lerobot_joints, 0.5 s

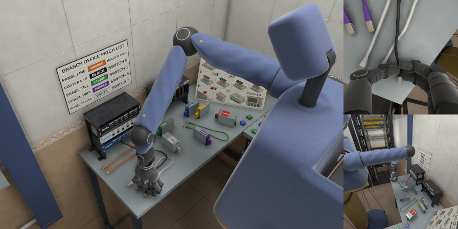R joints 93 -3 -124 108 -56 -7 -7, 524 164 8, -1 0 -100, -91 -42 0, 0, tips 0 -13 159, 15 5 160, -15 13 160. Torso joints 889. Base. Camera -125 637 1205, 54 -51 -67, -69 -73 1
{"j1.pos": 93.1, "j2.pos": -3.0, "j3.pos": -123.7, "j4.pos": 107.7, "j5.pos": -56.4, "j6.pos": -6.7, "j7.pos": -7.3, "grip.pos": 0, "thumb_x.pos": 0.0, "thumb_y.pos": -13.3, "thumb_z.pos": 159.4, "index_x.pos": 15.2, "index_y.pos": 4.7, "index_z.pos": 159.8, "middle_x.pos": -15.2, "middle_y.pos": 12.6, "middle_z.pos": 159.6, "t1.pos": 889.1, "forward.pos": 0.0, "left.pos": 0.0, "turn_left.pos": 0.0}

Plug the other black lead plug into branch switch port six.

{"j1.pos": 93.1, "j2.pos": -3.4, "j3.pos": -123.9, "j4.pos": 109.6, "j5.pos": -56.6, "j6.pos": -7.7, "j7.pos": -8.0, "grip.pos": 0, "thumb_x.pos": 0.0, "thumb_y.pos": 2.5, "thumb_z.pos": 149.2, "index_x.pos": 15.2, "index_y.pos": -5.2, "index_z.pos": 152.9, "middle_x.pos": -15.2, "middle_y.pos": -0.5, "middle_z.pos": 153.4, "t1.pos": 889.1, "forward.pos": 0.1, "left.pos": 0.0, "turn_left.pos": 0.0}
